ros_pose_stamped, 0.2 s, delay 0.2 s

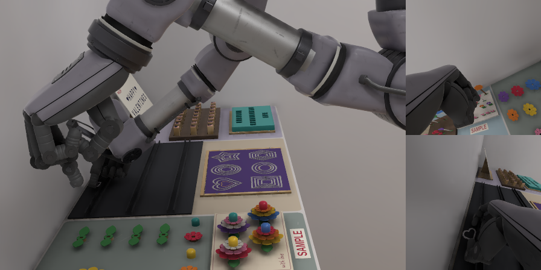R 440 -424 2, 40 -8 -91, -34 -94 -7, 17, tips 15 24 109, 23 68 110, 5 44 74, -11 40 66, -27 37 59. L 394 281 283, 0 0 -100, -100 0 0, 0, tips 21 -44 80, 20 -47 125, 5 -44 74, -11 -40 66, -27 -37 59. Base. Camera 315 870 500, -9 -95 -30, -99 12 -7
right_pose: {position: {x: 0.4402, y: -0.4236, z: 0.0021}, orientation: {x: 0.962, y: -0.177, z: 0.207, w: 0.003}}
right_gripper: {position: 0.0167}
right_thumb: {thumb_x: 0.0151, thumb_y: 0.0243, thumb_z: 0.1087}
right_index: {index_x: 0.0228, index_y: 0.0683, index_z: 0.1099}
right_middle: {middle_x: 0.0050, middle_y: 0.0437, middle_z: 0.0743}
right_ring: {ring_x: -0.0113, ring_y: 0.0402, ring_z: 0.0661}
right_little: {little_x: -0.0270, little_y: 0.0375, little_z: 0.0593}
left_pose: {position: {x: 0.3937, y: 0.2813, z: 0.2827}, orientation: {x: 0.708, y: -0.707, z: 0.000, w: 0.000}}
left_gripper: {position: 0.0000}
left_thumb: {thumb_x: 0.0206, thumb_y: -0.0440, thumb_z: 0.0802}
left_index: {index_x: 0.0204, index_y: -0.0470, index_z: 0.1245}
left_middle: {middle_x: 0.0050, middle_y: -0.0438, middle_z: 0.0743}
left_ring: {ring_x: -0.0113, ring_y: -0.0399, ring_z: 0.0664}
left_little: {little_x: -0.0270, little_y: -0.0374, little_z: 0.0592}
base: {forward: 0.0000, left: 0.0000, turn_left: 0.000}

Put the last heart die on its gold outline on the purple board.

right_pose: {position: {x: 0.4397, y: -0.4237, z: -0.0029}, orientation: {x: 0.962, y: -0.177, z: 0.207, w: 0.003}}
right_gripper: {position: 0.0161}
right_thumb: {thumb_x: 0.0152, thumb_y: 0.0253, thumb_z: 0.1086}
right_index: {index_x: 0.0230, index_y: 0.0673, index_z: 0.1098}
right_middle: {middle_x: 0.0050, middle_y: 0.0438, middle_z: 0.0740}
right_ring: {ring_x: -0.0114, ring_y: 0.0402, ring_z: 0.0658}
right_little: {little_x: -0.0271, little_y: 0.0374, little_z: 0.0594}
left_thumb: {thumb_x: 0.0205, thumb_y: -0.0441, thumb_z: 0.0803}
left_index: {index_x: 0.0203, index_y: -0.0475, index_z: 0.1243}
left_middle: {middle_x: 0.0050, middle_y: -0.0438, middle_z: 0.0742}
left_ring: {ring_x: -0.0112, ring_y: -0.0399, ring_z: 0.0663}
left_little: {little_x: -0.0269, little_y: -0.0374, little_z: 0.0591}
